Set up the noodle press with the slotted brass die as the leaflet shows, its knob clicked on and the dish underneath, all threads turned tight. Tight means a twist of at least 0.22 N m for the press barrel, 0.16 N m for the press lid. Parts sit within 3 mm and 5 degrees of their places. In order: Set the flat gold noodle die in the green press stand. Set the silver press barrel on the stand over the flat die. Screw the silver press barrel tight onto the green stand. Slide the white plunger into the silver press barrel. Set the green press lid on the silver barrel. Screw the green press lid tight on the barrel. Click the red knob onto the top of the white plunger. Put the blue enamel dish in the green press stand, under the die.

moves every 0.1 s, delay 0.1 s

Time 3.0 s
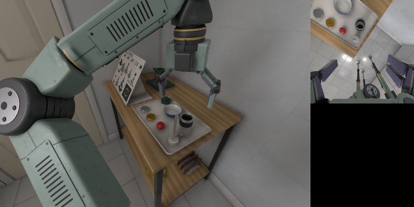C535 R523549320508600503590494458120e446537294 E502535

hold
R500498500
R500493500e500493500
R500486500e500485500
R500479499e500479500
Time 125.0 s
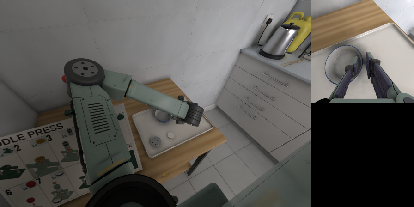C547 R528636354486576564599513507013e453554318 E474547

hold
hold
hold
hold
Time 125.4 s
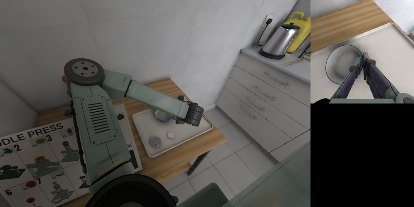C547 R528636354486576564599513507004e453554318 E474547

hold
R500491500
R499481501500500499500e489500494
R491471505501499497500e476504487
R482465511502497495500e468497478
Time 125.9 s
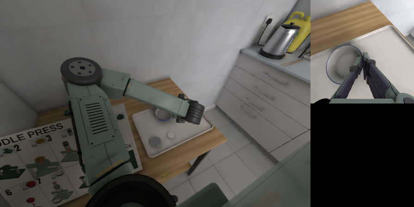C547 R527631355487576564599511507004e448554315 E474547

R471464518503495492500
R464469522504494490500
R459476524504492489500
R459482524503492489500
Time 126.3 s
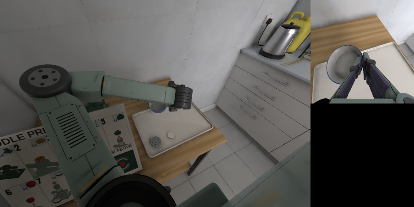C547 R514617362491575566599498515004e431553300 E474547

R463486521502492490500
R470490516502493492500
R483495509501496496500
R494499503
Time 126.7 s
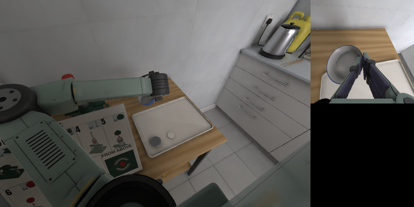C547 R500611371494574567595484525004e422557290 E474547

hold
hold
Re503489499
Re506475496
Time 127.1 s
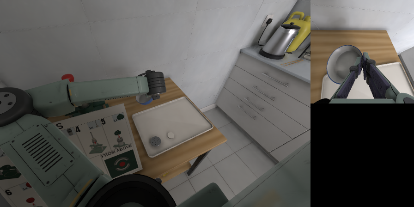C547 R499611371494574567595484526004e422555290 E474547

Re509468495
Re511467494
Re513467494
Re512471494
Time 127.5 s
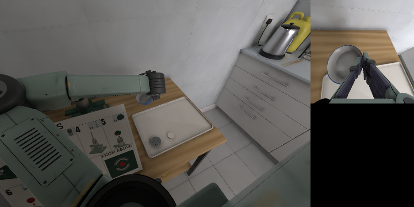C547 R499612371494574567595484526004e426542287 E474547

hold
hold
hold
R485496507500497497500e487516493
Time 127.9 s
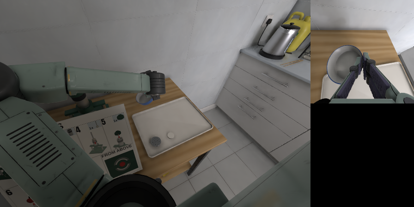C547 R499612371494574567595484525004e428538287 E474547

R470493515500493493500e475535488
R458493520499490490500e472539483
R452494523499487490500e479529483
R450495522498485490500e486517485
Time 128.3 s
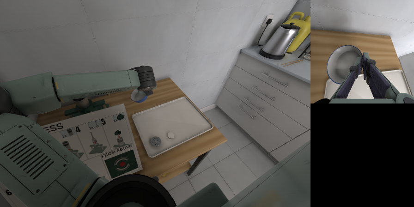C547 R486609377495575566590474536004e418551280 E474547

R449497521497484490500e490511488
R447499520496483490500e494508492
R447501518495481491500
R446503517493479492500
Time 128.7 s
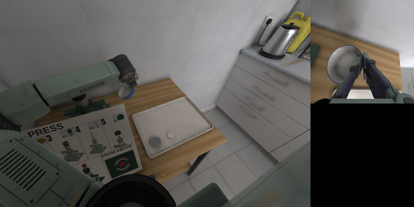C547 R463608386491580560573464558004e415556277 E474547

R447506514491477493500
R446509510489474495500
R444512506487471498500
R447516500485468502500
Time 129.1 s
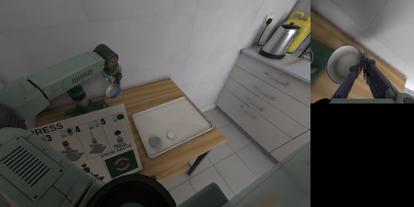C547 R440611391482589542544469584004e418556283 E474547

R448518495483465505500
R459518490484468508500
R470516487486473510500
R483510490491483508500
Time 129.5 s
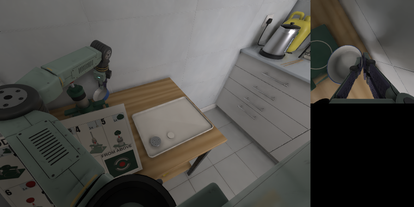C547 R420619389463593507500492600004e427557297 E474547

hold
hold
hold
hold
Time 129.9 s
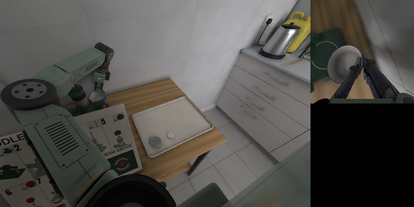C547 R417621387458591498491497600004e428557299 E474547

Re504489501
R500500500e509478501
Re512475502
Re514476503
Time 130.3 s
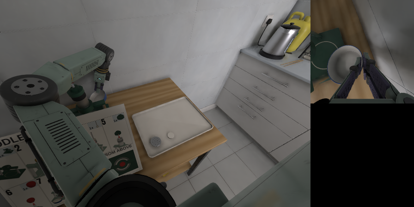C547 R417621387458591499491497600004e431551299 E474547

Re516475503
Re517477504
Re513484503
hold
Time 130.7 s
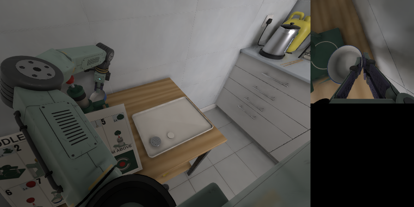C547 R417621387458591499491497600004e438541301 E474547

hold
hold
R492506492495492504500e501512509
R485513484490484509500e502527518
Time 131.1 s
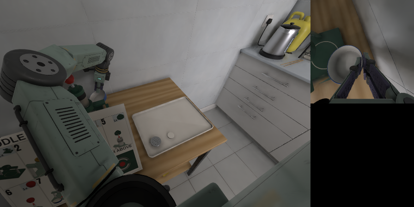C547 R417621387458591498490498599004e438543302 E474547

R484518478487481513500e503535521
R487516476487482514500e504534519
R492511478490487511500e504523514
R495508483493492508500e503513508
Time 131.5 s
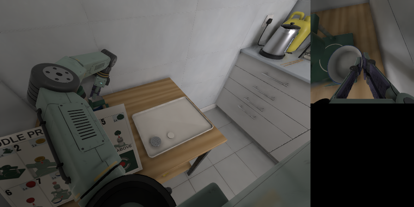C547 R410628377447580470464510593004e439556309 E474547

R497503491496496504500
hold
R500500499
hold
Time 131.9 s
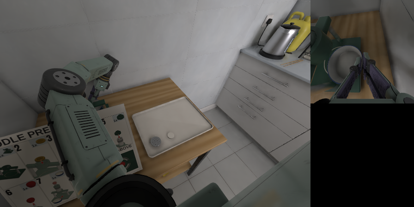C547 R409629374445575464458513590004e439557310 E474547

R500500498
R500502492499499500500
R500504484498499499500
R499506478498498498500
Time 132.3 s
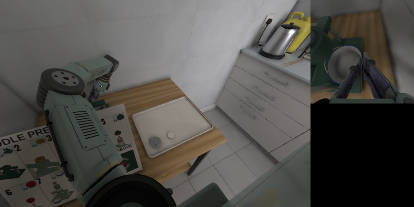C547 R409630372446575463458514590004e437556308 E474547

R500506476497498498500
R500505479497498498500
R500505484498498498500
R500505490
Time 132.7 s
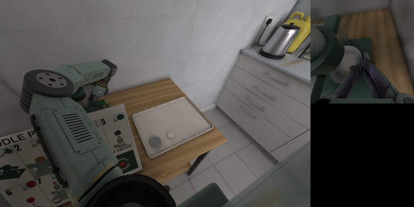C547 R409632362448575459456518588004e433554303 E474547

R500505495
R501503499499500500500
hold
hold
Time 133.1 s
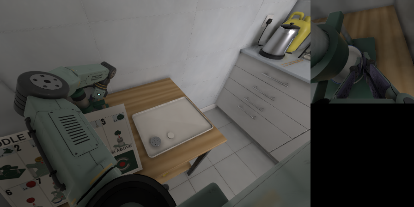C547 R409634361449575458455519587004e433555303 E474547

hold
R500501500500500500514
hold
hold
